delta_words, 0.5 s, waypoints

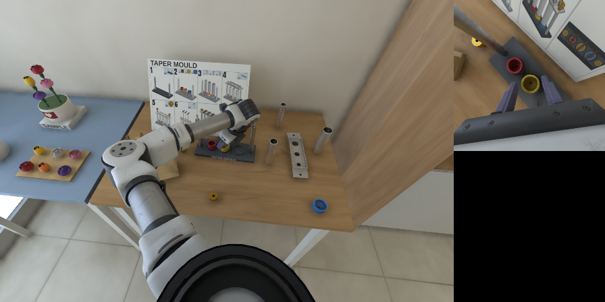R -9 619 565, -32 91 27, 64 -1 77, 48. Base. Head 6 50. Camera 1458, 0 77 64, 100 0 0

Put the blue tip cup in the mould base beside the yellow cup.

R up 25 near 35 cw 18 open 14 B500500500 E499500
